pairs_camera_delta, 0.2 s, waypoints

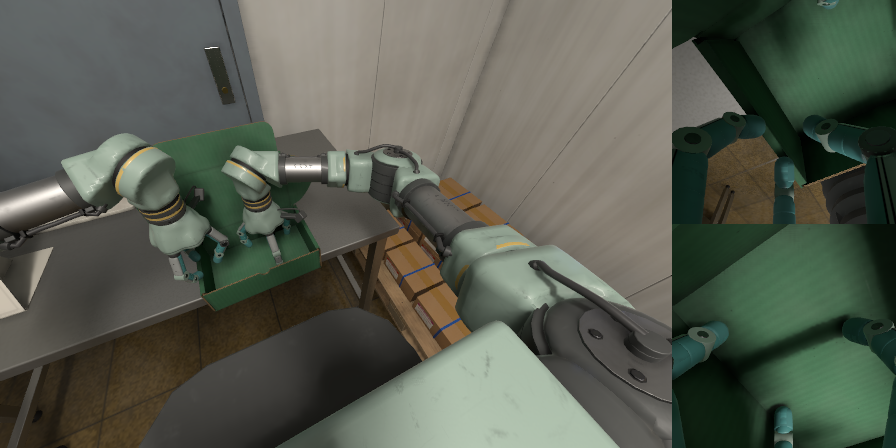R -170 55 641, -1 67 74, -56 61 -56, 104, tips 0 -58 146, 54 29 145, -54 30 146. L -282 82 514, -1 67 74, 89 -33 31, 37, tips 0 27 146, 23 -13 145, -23 -13 145. Base. Camera 529, 0 -67 -74

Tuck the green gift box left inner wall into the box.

R: position x=+2 y=+8 z=+9 rotation rx=+0.3 ry=+0.7 rz=-0.2 grip=-1 thumb thumb_x=+0 thumb_y=-1 thumb_z=+0 index index_x=-3 index_y=+0 index_z=+1 middle middle_x=+1 middle_y=+0 middle_z=+1 | L: position x=-1 y=+14 z=+16 rotation rx=-0.1 ry=+0.7 rz=-0.4 grip=+1 thumb thumb_x=+0 thumb_y=+0 thumb_z=+0 index index_x=+1 index_y=-2 index_z=+3 middle middle_x=+1 middle_y=-1 middle_z=+4 | base forward=+0 left=+0 turn_left=+0.0
